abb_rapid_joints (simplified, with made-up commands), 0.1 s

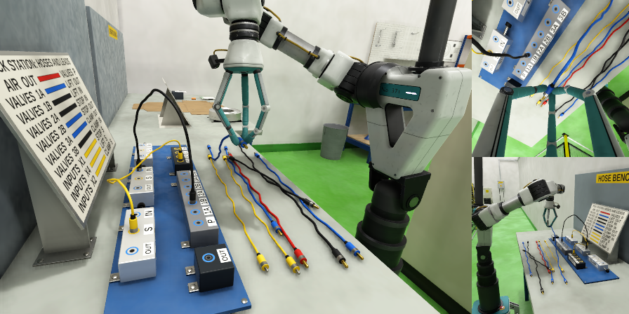R joints 126 29 -106 94 -60 81 54, 501 5 192, -1 14 -99, -99 -12 -1, 7, tips 0 -14 198, 4 7 196, -4 7 196. Torso joints 274. Base. Camera 682 523 354, -29 -89 -35, -96 29 6
MoveAbsJ [125.6,28.6,-106.3,94.1,-60.2,81.0,53.5], v10, fine, tool0;
g_MoveTo 6.6;
Set_thumb [0.0,-13.5,198.2];
Set_index [3.7,7.0,196.5];
Set_middle [-3.9,6.6,196.0];
Set_torso [274.4];
Set_base [0.0,0.0,0.0];

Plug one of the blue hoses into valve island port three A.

MoveAbsJ [130.9,19.5,-108.9,91.1,-65.0,91.8,45.4], v400, fine, tool0;
g_MoveTo 26.6;
Set_thumb [0.0,12.6,187.5];
Set_index [-18.6,-12.4,182.7];
Set_middle [19.2,-11.4,183.1];
Set_base [0.0,0.1,0.0];
